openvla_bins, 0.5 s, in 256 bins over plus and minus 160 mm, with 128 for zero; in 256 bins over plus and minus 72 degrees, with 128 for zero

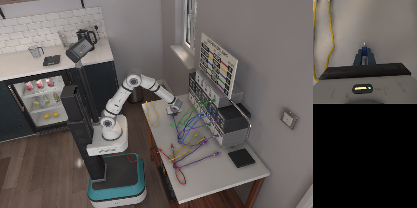R 128 80 1789, -8 35 93, 97 -18 15, 15. Base. Camera 1997, -6 -78 -63

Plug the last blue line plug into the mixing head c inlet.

85 93 61 128 133 133 1 128 128 128
